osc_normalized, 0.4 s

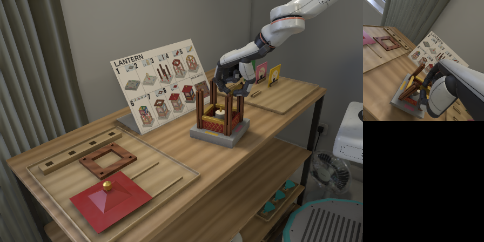R 513 238 173, 6 -1 -100, 100 0 6, 1, tips 24 50 154, 26 80 156, 9 64 89, -15 60 80, -31 59 73. Base. Camera 130 1059 585, 51 -70 -49, -82 -56 -6

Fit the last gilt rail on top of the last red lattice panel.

[-0.001, -0.001, -0.180, 0.000, 0.000, 0.000, 0.99, 0.000, 0.000, 0.000, 0.000, 0.000, 0.000, 0.000, 0.000, 0.000, 0.000, 0.000, 0.000, 0.000, 0.000, 0.000, 0.000, 0.000, 0.000]
